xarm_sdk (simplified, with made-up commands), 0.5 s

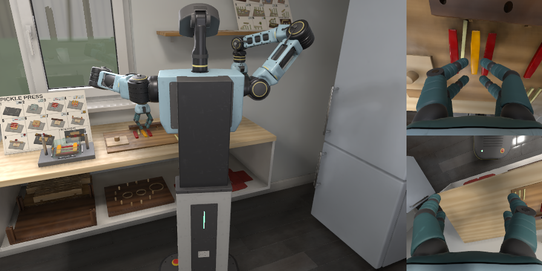R 348 -219 317, 0 0 -100, 0 100 0, 112, tips 19 -66 131, 19 66 131, -19 66 131, -19 -66 131. L 512 287 69, 0 0 -100, 35 -94 0, 19, tips 19 18 132, 19 -18 131, -19 -18 131, -19 18 132. Base. Camera -1078 95 656, 92 -9 -38, -9 -100 1
right.set_servo_cartesian([347.9, -218.6, 316.9, 180.0, -0.1, -180.0])
right.set_gripper_position(850)
right.move_thumb(18.6, -65.9, 131.1)
right.move_index(18.6, 65.7, 131.2)
right.move_middle(-18.6, 65.7, 131.2)
right.move_ring(-18.6, -65.7, 131.2)
left.set_servo_cartesian([512.2, 287.2, 68.8, -179.9, -0.1, 20.6])
left.set_gripper_position(145)
left.move_thumb(18.5, 17.7, 131.6)
left.move_index(18.6, -17.6, 131.3)
left.move_middle(-18.6, -17.8, 131.2)
left.move_ring(-18.6, 17.7, 131.5)
base.move(0.0, 0.0, 0.0)

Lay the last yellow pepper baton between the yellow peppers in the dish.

right.set_servo_cartesian([347.8, -218.6, 316.9, 179.9, -0.1, -180.0])
left.set_servo_cartesian([513.1, 287.4, 64.4, -180.0, -0.2, 20.6])
left.set_gripper_position(112)
left.move_thumb(18.5, 13.7, 131.5)
left.move_index(18.6, -13.6, 131.3)
left.move_middle(-18.6, -13.8, 131.2)
left.move_ring(-18.6, 13.7, 131.5)
base.move(0.0, -0.1, 0.0)
